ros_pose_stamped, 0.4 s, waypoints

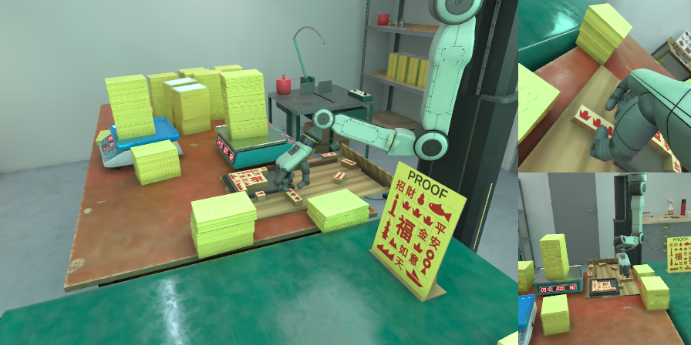R 434 -251 829, 0 0 -100, 98 -19 0, 20, tips 22 29 129, 23 83 130, 7 53 90, -13 48 79. Base. Camera 1111 614 1439, -48 -76 -44, -83 55 -4
pose: {position: {x: 0.4342, y: -0.2515, z: 0.8288}, orientation: {x: 0.771, y: 0.637, z: 0.000, w: 0.002}}
gripper: {position: 0.0199}
thumb: {thumb_x: 0.0222, thumb_y: 0.0290, thumb_z: 0.1287}
index: {index_x: 0.0227, index_y: 0.0832, index_z: 0.1304}
middle: {middle_x: 0.0072, middle_y: 0.0527, middle_z: 0.0897}
ring: {ring_x: -0.0134, ring_y: 0.0483, ring_z: 0.0793}
base: {forward: 0.0000, left: 0.0000, turn_left: 0.000}

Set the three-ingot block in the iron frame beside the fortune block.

pose: {position: {x: 0.4345, y: -0.2516, z: 0.7990}, orientation: {x: 0.768, y: 0.640, z: 0.001, w: -0.002}}
gripper: {position: 0.0198}
thumb: {thumb_x: 0.0221, thumb_y: 0.0300, thumb_z: 0.1287}
index: {index_x: 0.0225, index_y: 0.0830, index_z: 0.1307}
middle: {middle_x: 0.0082, middle_y: 0.0526, middle_z: 0.0896}
ring: {ring_x: -0.0134, ring_y: 0.0482, ring_z: 0.0787}
